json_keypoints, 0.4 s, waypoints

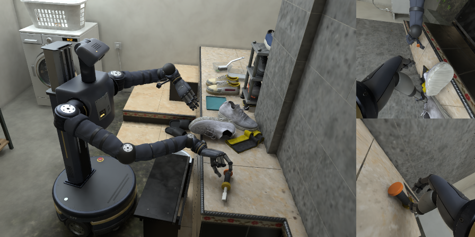R 809 -138 729, 54 -53 -65, 79 5 62, 33, tips 15 22 124, 24 70 125, 6 71 125, -10 40 66, -21 39 59. L 553 199 870, 62 29 -73, -42 91 1, 96, tips 15 12 123, 21 -106 124, 4 -107 125, -12 -107 122, -27 -101 104. Base. Camera 827 -1069 1564, -22 82 -53, 95 30 6
{"right": {"points": [743.8, -74.4, 807.5, 787.8, -138.8, 712.5, 829.9, -136.4, 745.4], "thumb": [15.1, 22.3, 123.9], "index": [23.7, 70.4, 124.6], "middle": [5.9, 71.1, 125.0], "ring": [-10.2, 40.2, 65.5], "little": [-21.3, 38.9, 59.1]}, "left": {"points": [479.1, 164.2, 957.8, 528.8, 251.7, 870.5, 577.2, 146.3, 869.5], "thumb": [14.7, 11.7, 123.1], "index": [21.2, -105.8, 124.2], "middle": [3.8, -106.7, 125.1], "ring": [-12.3, -106.7, 121.7], "little": [-27.1, -101.0, 104.0]}, "base": [0.0, 0.0, 0.000]}

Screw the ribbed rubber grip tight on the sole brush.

{"right": {"points": [762.3, -72.7, 779.2, 805.4, -137.0, 683.4, 849.5, -134.5, 717.8], "thumb": [15.2, 21.6, 124.7], "index": [23.7, 71.8, 125.7], "middle": [5.9, 72.5, 125.8], "ring": [-10.4, 40.3, 65.4], "little": [-21.2, 38.9, 60.1]}, "left": {"points": [479.0, 164.1, 957.9, 528.8, 251.6, 870.6, 577.2, 146.2, 869.5], "thumb": [14.7, 11.8, 123.2], "index": [21.1, -106.4, 123.9], "middle": [4.0, -106.5, 124.9], "ring": [-12.4, -106.7, 121.7], "little": [-27.6, -104.4, 102.3]}, "base": [-0.1, 0.0, 0.000]}
